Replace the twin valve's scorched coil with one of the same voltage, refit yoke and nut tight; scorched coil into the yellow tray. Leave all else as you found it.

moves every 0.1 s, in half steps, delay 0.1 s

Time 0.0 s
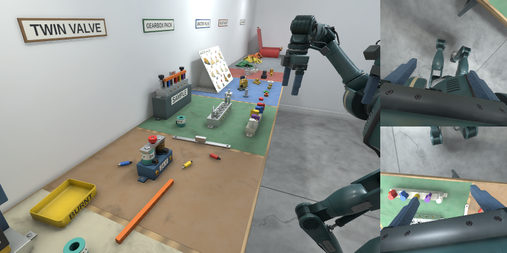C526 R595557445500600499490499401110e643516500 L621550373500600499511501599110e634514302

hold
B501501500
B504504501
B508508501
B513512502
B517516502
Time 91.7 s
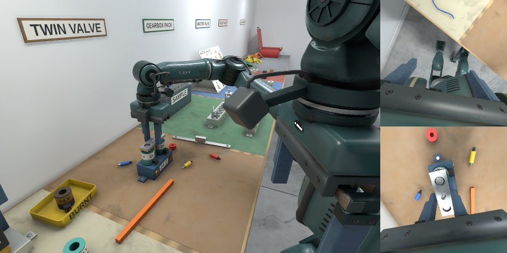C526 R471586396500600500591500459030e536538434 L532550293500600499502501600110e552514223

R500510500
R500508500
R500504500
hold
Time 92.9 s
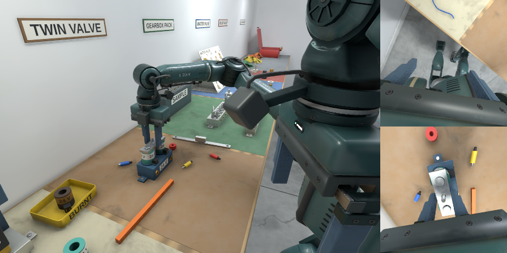C526 R471588396500600500591500459036e536539434 L532550293500600499502501600110e552514223

hold
R500492500500500500510
R500474500
R503458507500496500500
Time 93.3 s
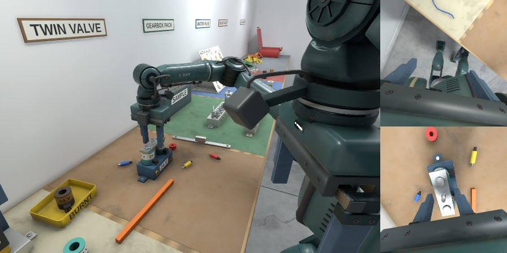C526 R471587396500600500591500459049e536539434 L532550293500600499502501600110e552514223

R511454527500490500500
R522464551500482500500
R533480578500472500500
R540498592500466498500
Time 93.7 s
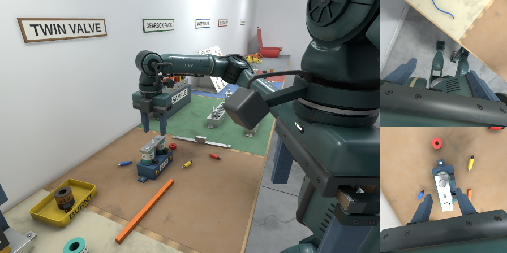C526 R474579402500600500594500466050e539537436 L532550292500600499502501600110e552514223

R542516594500464498500
R537538581500462500500
R527568557500462500500
R516586532500466498500
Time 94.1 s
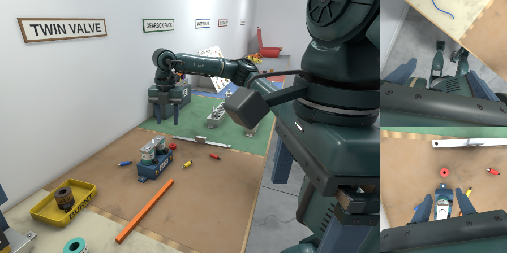C526 R482582421500600500600500491050e550544447 L532550293500600499502501600110e552514223

R505580513500474498500e515526515
R501556504500482500500
R500528500
R500508500500498500500
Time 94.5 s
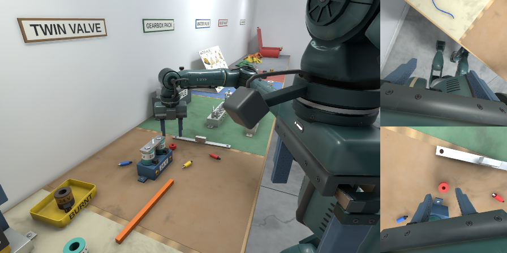C526 R484598425500600500599500512050e554550451 L532550293500600499502501600110e552514223

hold
hold
R500512498
R500526498
R500534500
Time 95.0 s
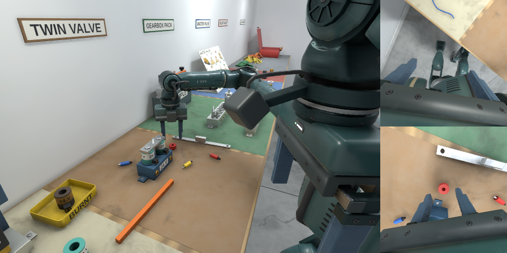C526 R484600425500600500599500513050e554551451 L532550292500600499502501600110e552514223

R500534500
R500532500
R500528500
R500518500
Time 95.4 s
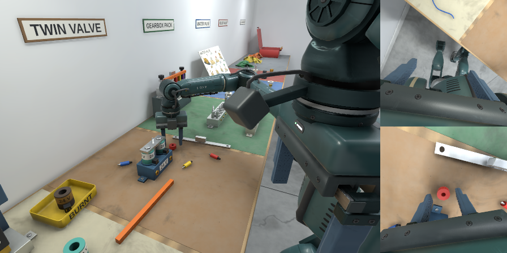C526 R484607425500600500599500513050e554553452 L532550293500600499502501600110e552514223

hold
hold
R500498500500500500467
hold
